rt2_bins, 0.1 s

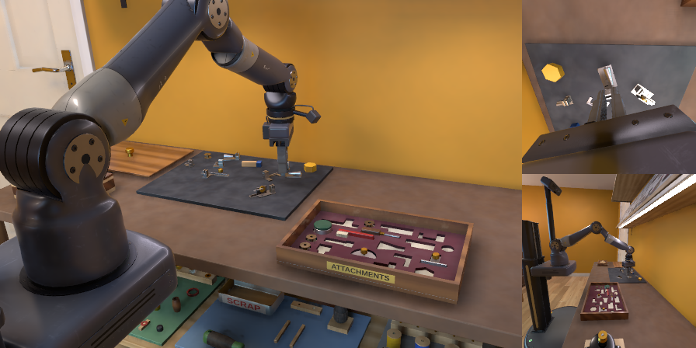R 681 -46 55, 0 0 -100, -95 -30 0, 11. Base. Camera -373 -537 515, 82 43 -38, 44 -89 -6

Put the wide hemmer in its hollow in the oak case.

0 123 118 133 128 128 125 239 128 128 128
